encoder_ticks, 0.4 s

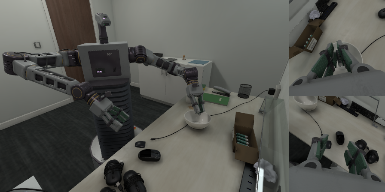R joints 100 29 -110 101 -92 21 10, 601 113 155, 32 72 -62, 91 -41 -1, 60. L joints -37 56 41 122 -120 58 8, 511 542 123, 71 0 -70, 0 -100 -1, 13. Torso joints 247. Camera 1167 181 544, -90 8 -42, 11 99 -4
3181,2381,792,3198,997,2292,2160,60,1623,2684,2518,3435,682,2702,2141,13,247

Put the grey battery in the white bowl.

3181,2381,791,3198,996,2292,2161,60,1621,2681,2509,3433,674,2696,2140,7,247
